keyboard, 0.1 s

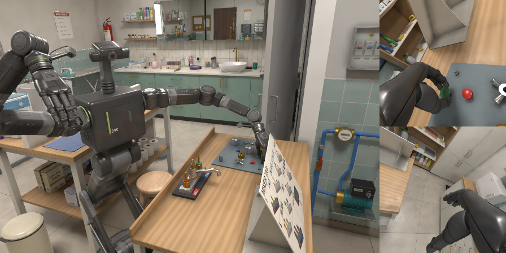R -365 238 699, 0 100 0, 72 0 -69, 96, tips 15 -12 123, 21 106 124, 4 106 125, -13 107 122, -28 104 102. L 347 664 1173, 1 100 -5, -33 6 94, 20, tips 15 -28 125, 24 -62 126, 6 -64 125, -10 -41 62, -21 -39 56. Base. Camera 703, -1 37 93, 100 4 0

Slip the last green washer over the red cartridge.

L> a15 r8 s9 x14 ring 0 0 -1
